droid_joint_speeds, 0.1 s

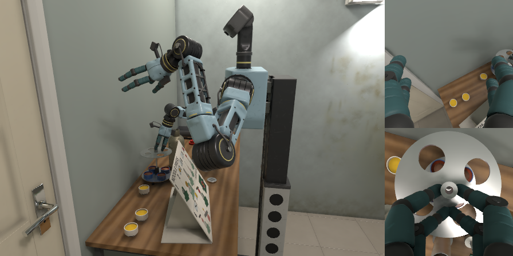R joints 20 29 -35 109 28 -89 114, 487 -150 184, 33 9 -94, 27 -96 1, 12, tips 19 -14 130, 19 14 131, -19 5 129, -19 -5 129. L joints 14 57 43 142 86 -96 98, 396 301 583, 81 -31 -50, -44 -89 -16, 112, tips 19 66 131, 19 -66 131, -19 -66 131, -19 66 131. Torso joints 820. Base. Camera 61 1133 684, 18 -94 -28, -98 -18 -1

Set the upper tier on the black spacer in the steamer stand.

[-0.03, 0.02, -0.09, -0.03, -0.12, 0.12, -0.06, 1.00, 0.000, 0.000, 0.000, 0.000, 0.000, 0.000, 0.000, 0.000, 0.000, 0.000, 0.000, 0.000, 0.00, 0.00, 0.00, 0.00, 0.00, 0.00, 0.00, 0.00, 0.000, 0.000, 0.000, 0.000, 0.000, 0.000, 0.000, 0.000, 0.000, 0.000, 0.000, 0.000, 0.000, 0.000, 0.000, 0.00]
